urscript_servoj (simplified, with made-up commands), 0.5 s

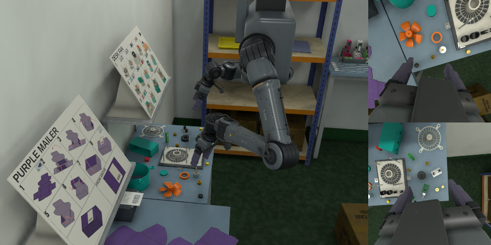R joints -34 18 -8 138 -7 -77 19, 308 -225 204, 42 0 -91, 11 -99 5, 94. L joints -27 40 -35 133 -2 -76 24, 238 178 141, 29 -2 -96, -47 -87 -12, 81. Torso joints 601. Base. Camera 101 1527 1134, 13 -85 -51, -99 -15 0
right: servoj([-0.6015, 0.3059, -0.1462, 2.4098, -0.1142, -1.3516, 0.3276])
right: rq_move(0)
left: servoj([-0.4628, 0.7067, -0.6095, 2.3172, -0.0339, -1.3189, 0.4180])
left: rq_move(35)
set_torso([0.601])
set_base([0.000, 0.000, 0.0000])

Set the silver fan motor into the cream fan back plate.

right: servoj([-0.6016, 0.3056, -0.1469, 2.4094, -0.1142, -1.3505, 0.3279])
left: servoj([-0.4139, 0.3913, -0.5214, 2.0162, -0.1790, -1.2502, 0.3475])
left: rq_move(92)
set_base([0.000, 0.000, -0.0002])
